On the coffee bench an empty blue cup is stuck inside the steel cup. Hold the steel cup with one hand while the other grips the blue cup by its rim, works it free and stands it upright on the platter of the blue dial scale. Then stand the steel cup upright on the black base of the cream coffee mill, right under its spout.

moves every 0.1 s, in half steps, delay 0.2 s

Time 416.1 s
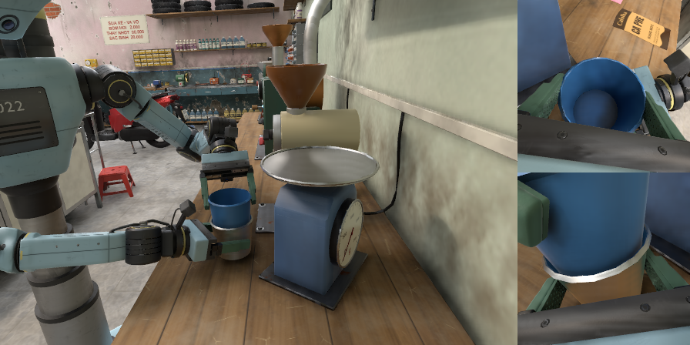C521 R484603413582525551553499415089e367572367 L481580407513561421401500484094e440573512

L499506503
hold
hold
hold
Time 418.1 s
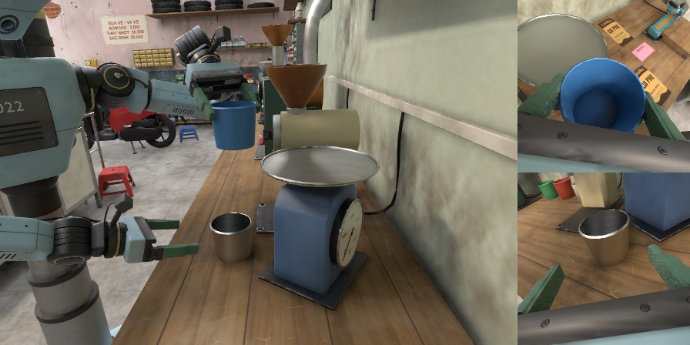C521 R453590397580533550553500415110e362532327 L492528406547561437420500440094e472540499

R424444477489500517500 L589494471499464498500
R435452480490498515500 L590498473500464500500
R452462487490498512500 L590502473500464500500
R471476493495498507500 L582510475499470498500
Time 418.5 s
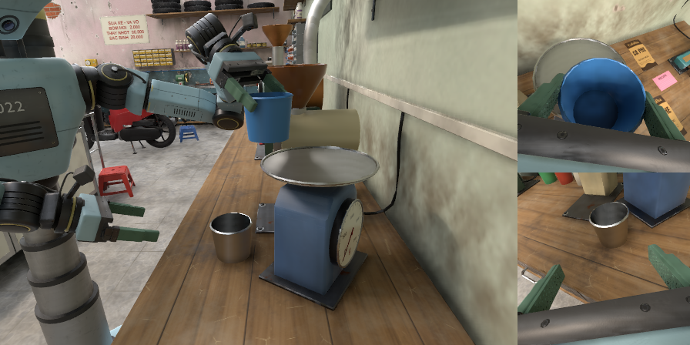C521 R438579391575546547553500415110e358505323 L511525400562561452439500421094e477540484

R488490499 L567520478499478498500
L546528484499486498500
L523536492
L510530497
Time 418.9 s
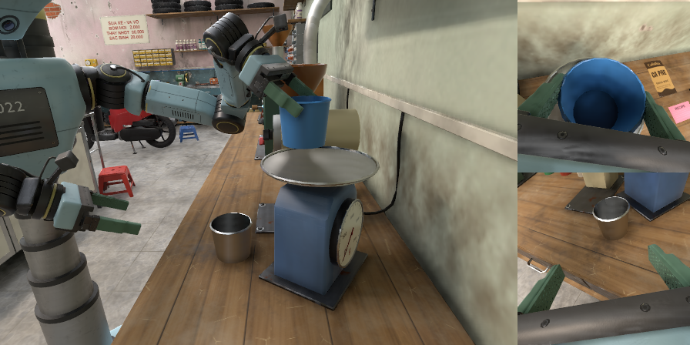C521 R434576390574550546553500415110e356498324 L525529396570561464454500411094e478541474

L503514501500500500500
hold
hold
hold
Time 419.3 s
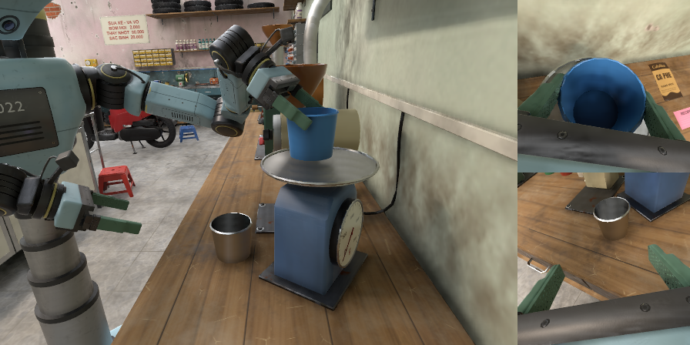C521 R434576391574550546553500415110e356498324 L526533395571561464454500411094e477543475

L500502500
L500506500
L500508500
L500510500
L500510500
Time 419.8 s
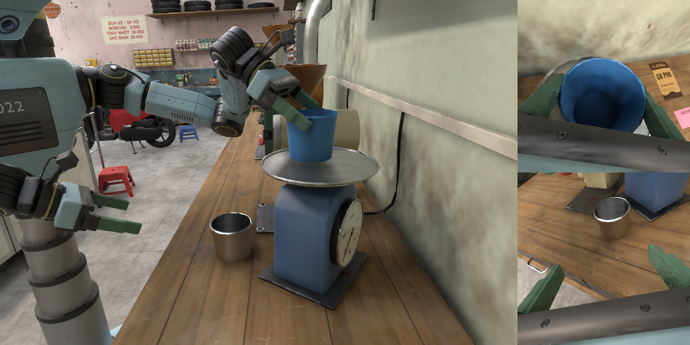C521 R434576391574550546553500415110e356498324 L526534395571561464454500411094e477543476

L500512500
L500512500
L500510500
L500510500
